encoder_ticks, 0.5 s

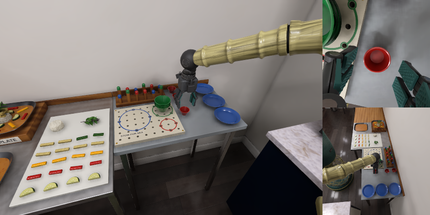R joints 126 34 47 101 -63 -66 39, 762 -178 64, 0 0 -100, 17 -99 0, 71. Torso joints 564. Base. Head -4 39. Camera 136 -7 546, 77 -5 -63, -7 -100 0
3479,2439,2579,3193,1330,1292,2497,71,564,0,0,2048,2002,2492

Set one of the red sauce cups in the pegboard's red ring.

3470,2438,2574,3195,1321,1302,2501,71,564,0,0,2048,2002,2492
